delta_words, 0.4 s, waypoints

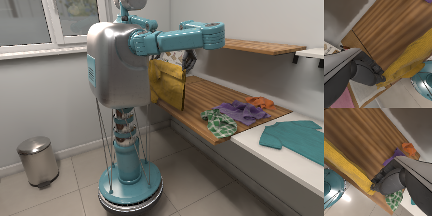R 124 279 1143, -40 88 -23, 77 47 44, 0, tips 15 38 125, 21 50 125, 7 49 125. L -65 279 1473, -40 89 -23, -77 -46 -44, 0, tips 15 -38 125, 21 -52 126, 5 -54 126. Base. Camera 1328, -1 41 91, 100 2 0

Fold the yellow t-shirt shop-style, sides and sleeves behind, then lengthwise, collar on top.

R right 32 down 30 away 18 tipaway 1 tipright 2 open 1t506539479i497473485m499489494 L right 32 down 30 away 18 tipaway 1 tipright 2t505460478i496528485m500514492
